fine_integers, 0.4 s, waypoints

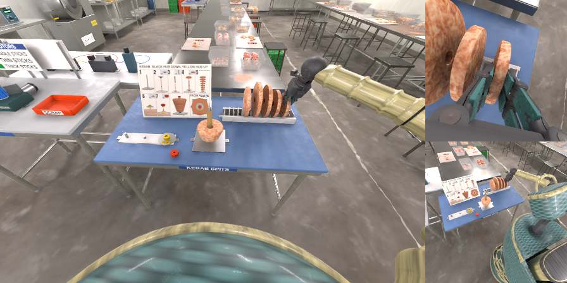R 912 -311 852, 46 2 -89, 5 -100 0, 20. Base. Head 6 47. Camera 130 8 1318, 68 7 -73, 11 -99 0
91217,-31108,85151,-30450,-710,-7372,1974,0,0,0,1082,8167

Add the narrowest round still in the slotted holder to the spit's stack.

84592,-32642,96009,-28197,-364,-5353,0,2,0,0,1091,8167
